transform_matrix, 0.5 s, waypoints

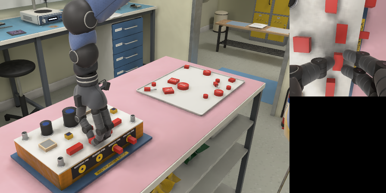R 677 122 99, -3 1 -100, -100 1 3, 12, tips 0 -17 176, 15 18 178, -15 17 177. Base. Camera 108 608 616, 54 -70 -46, -79 -61 0
matrix: -0.008 -0.999 -0.034 0.677 -1.000 0.008 0.006 0.122 -0.005 0.034 -0.999 0.099; gripper: 0.012; thumb: 0.000 -0.017 0.176; index: 0.015 0.018 0.178; middle: -0.015 0.017 0.177
base: 0.000 0.000 0.000

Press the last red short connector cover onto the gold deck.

matrix: -0.008 -0.999 -0.032 0.678 -1.000 0.008 0.006 0.122 -0.006 0.032 -0.999 0.099; gripper: 0.023; thumb: 0.000 -0.024 0.176; index: 0.015 0.026 0.178; middle: -0.015 0.024 0.178
